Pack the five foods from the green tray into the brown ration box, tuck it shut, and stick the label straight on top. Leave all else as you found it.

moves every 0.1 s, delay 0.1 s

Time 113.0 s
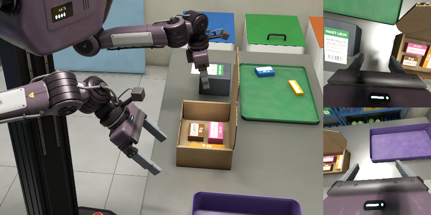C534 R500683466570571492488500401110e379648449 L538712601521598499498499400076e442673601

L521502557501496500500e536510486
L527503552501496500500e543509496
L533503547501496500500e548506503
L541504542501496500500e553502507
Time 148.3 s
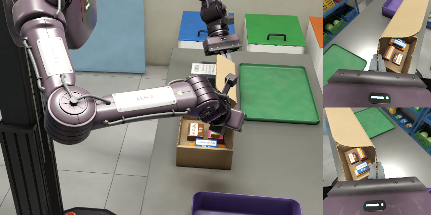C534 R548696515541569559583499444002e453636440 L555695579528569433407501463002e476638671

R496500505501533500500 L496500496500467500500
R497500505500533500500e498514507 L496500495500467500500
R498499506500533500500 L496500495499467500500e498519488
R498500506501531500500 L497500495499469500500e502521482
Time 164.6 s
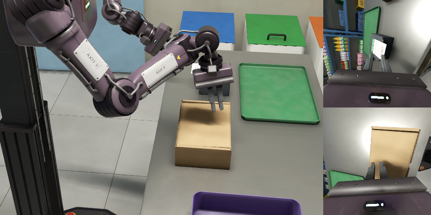C534 R542705547518597482402517496012e472665500 L521705635584553490447585503022e448613689

R499498498501508499500
hold
R498499500
hold
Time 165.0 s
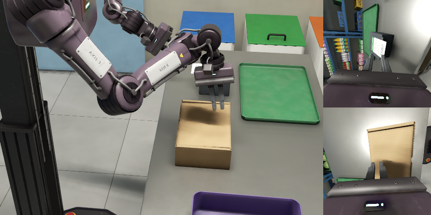C534 R543704546516597481402519511012e473663500 L521706635584553491447585506022e448613689

L499500499499500498500
R499499499 L499506499498500492500
L499514500498501485500
L498519501498501479500
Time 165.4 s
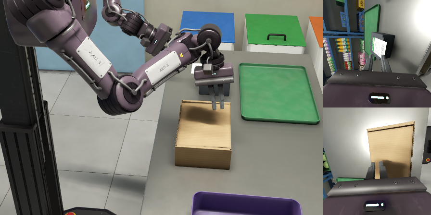C534 R543704546516597481402519511012e474663500 L521708635588546490455589504022e442623687

L498520501497501476500
L500518499497501477500
L505516498498500481500
L514511496499500488500
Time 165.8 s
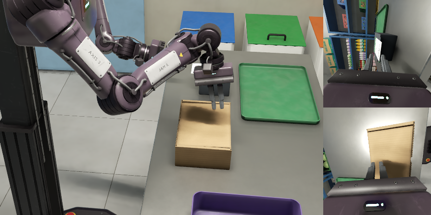C534 R542704547516597481402519511012e474663501 L522717636598513487487599501022e432647675

L522505496
L520501497500500499500
L513500498500500500478
L505500499
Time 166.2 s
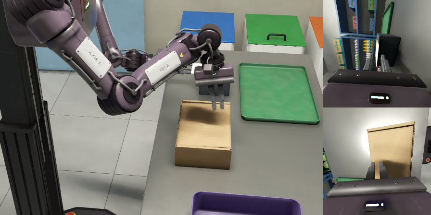C534 R543704546516597481402519511012e474663501 L530719635599505487495600501022e434652671

L500499499
hold
hold
hold
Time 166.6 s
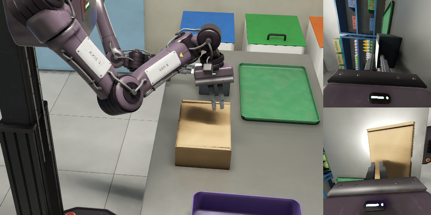C534 R543704547516597481402519511012e474663501 L531719635599505487495600501010e435652671

hold
hold
L493495500
L487488501
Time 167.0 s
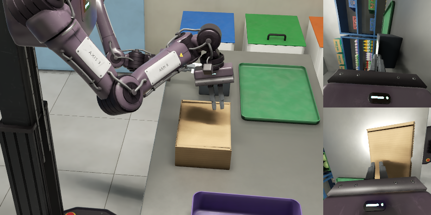C534 R543704546516597481402519511012e474663501 L531718635599505487495600501000e434651672

L480483502
L480480501
L480480497
L482481492500500500500
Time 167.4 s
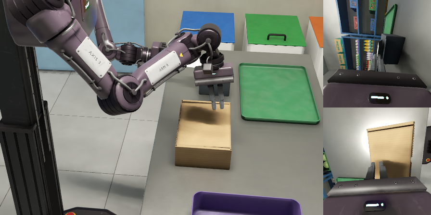C534 R542704547517597481402519511012e474663501 L522710635599506487494600501000e432644677

L484481480500499502500e501491506
L485482466500499503500
L487483453501499504500
L488484444501499504500
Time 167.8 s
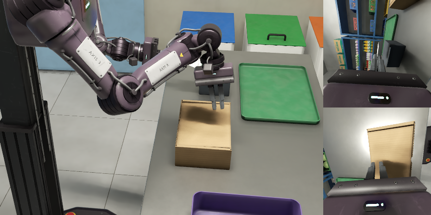C534 R543704547516597481402519511012e474663501 L516703621599511489489599501000e431643678

L492486440501500504500
L496490440500500504500
L501495440500500502500
L505500440500500501500e498539458
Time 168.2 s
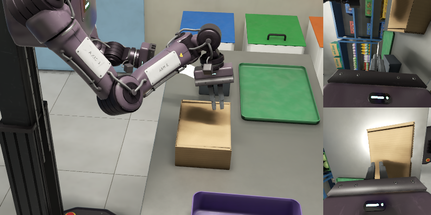C534 R543704546516597481402519511012e474663501 L514699598598516489484599501000e428652670

L509503439500500501500e503537452
L512506439e505533448
L513507439
L512508441
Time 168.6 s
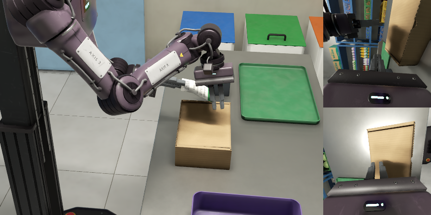C534 R543704546516597481402519511012e474663501 L520701571598517490483599501000e428669648

L509510449
L506513461
L501518479
L496522493
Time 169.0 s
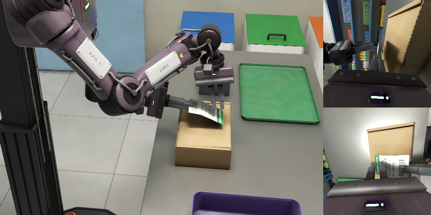C534 R543704546516597481402519511012e474663501 L524707550598517490483599501000e431677624

L495521499
L495517500
L497509501
hold
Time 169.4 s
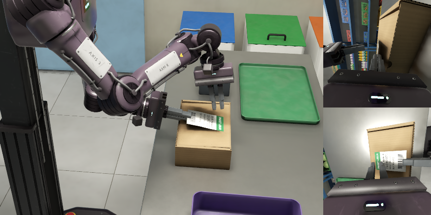C534 R543704546516597481402519511012e474663501 L522715550598517490483599501000e430677622

hold
hold
hold
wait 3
R498509500500500503500 L498500501500501500500
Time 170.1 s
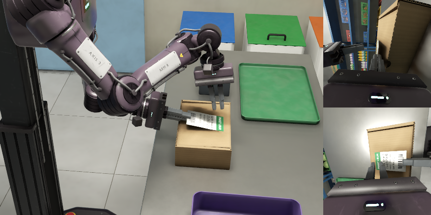C534 R543704546516597481402519511012e474663501 L522715550598517490483598501000e430677622

R498519500501500507500 L497500502
R498524500501500509500
R499525500501500509500 L499499501
R499521500501500507500
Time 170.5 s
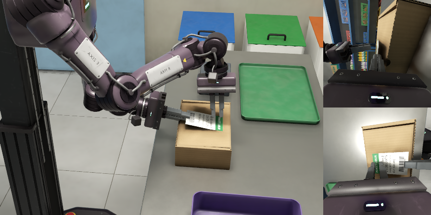C534 R542713546506598482401508511012e472665506 L522715551598517489483598502000e430677623

R498515500
R498511499
R499508499 L500499499500500500512
R499507499
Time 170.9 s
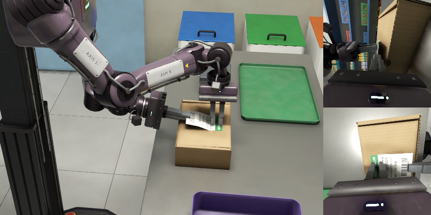C534 R542719546501598483401503511012e470665512 L522715551598517489483598502000e430677623

hold
hold
hold
hold
hold
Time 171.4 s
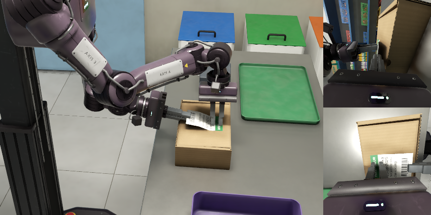C534 R542719546502598483401503511012e470665513 L522715551598518489483598502003e430677623

hold
L499500500
L493499500
L485499501
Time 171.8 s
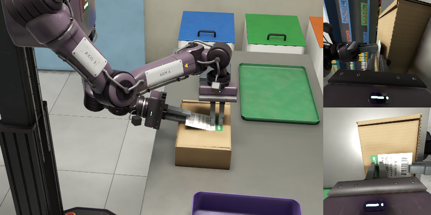C534 R542719546501598483401503511012e470665513 L522715551598517489483598502012e430677623

L476498503
R498505499 L473496505
R498500499 L473493504
R495494500 L474491506500500500504
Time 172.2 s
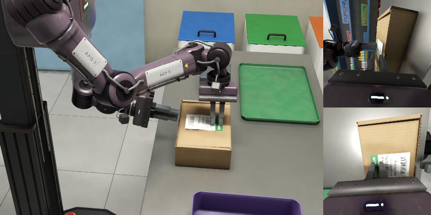C534 R542719546501598483401503511012e470665512 L510713552598518488482598502012e424675626

R480494502 L483490516
R467497503 L491490526501500502509
R474506502 L495489533501500503500
R490511501 L497488537500500503513
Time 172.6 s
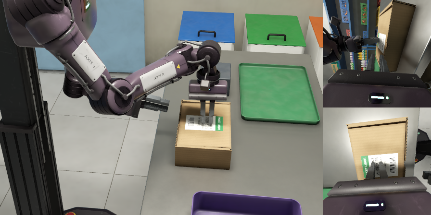C534 R533719547502598482401504511012e466668506 L505709562597521489479598502021e420671638

R498509501 L498488538500499504500
R499506501 L498489537500499504504
R499500500 L499490534501499503500
R496494501 L499492528501500502500
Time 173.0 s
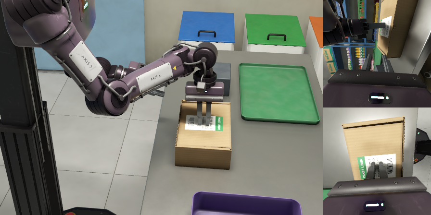C534 R532719547501598482401503511012e466668506 L504704579596527489473596503030e420664653

R481494503 L498494515500500501500
R466498503 L497497504
R473506500
R490511499
